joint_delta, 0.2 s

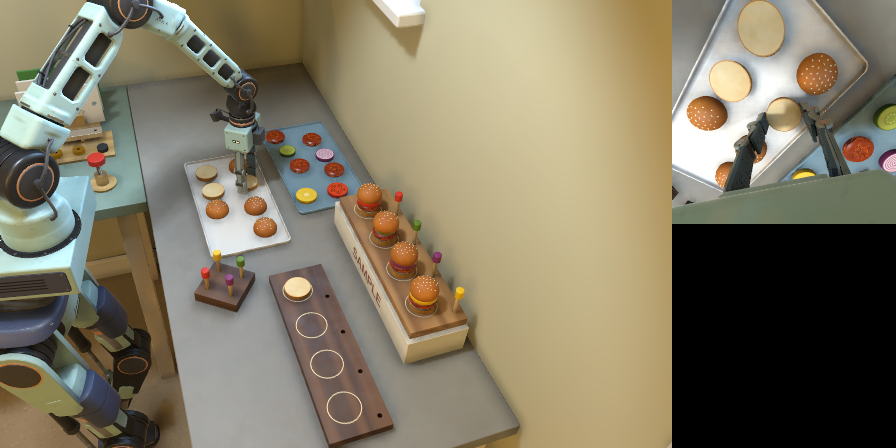R joints -48 48 -12 96 15 37 53, 437 335 29, 1 1 -100, 41 91 1, 57. Torso joints 427. Base. Camera 426 -918 1044, 15 71 -69, 99 -16 4

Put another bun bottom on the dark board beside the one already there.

R500500500500500500500490 B500500500
